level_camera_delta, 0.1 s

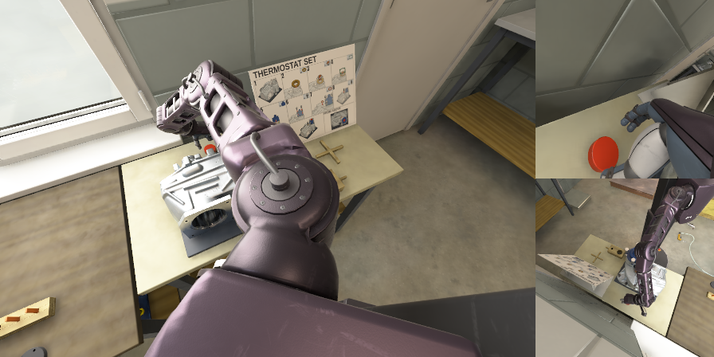R -226 592 555, 0 100 0, 67 0 74, 59, tips 12 4 104, 20 75 105, 6 74 105, -8 34 55, -18 33 50. Base. Head -76 57. Camera 1351, 0 84 55, 100 0 0

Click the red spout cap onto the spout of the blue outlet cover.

R501508499500500500499t500500500i500500500m500500500r500500500l499500500 B500500500 E501500
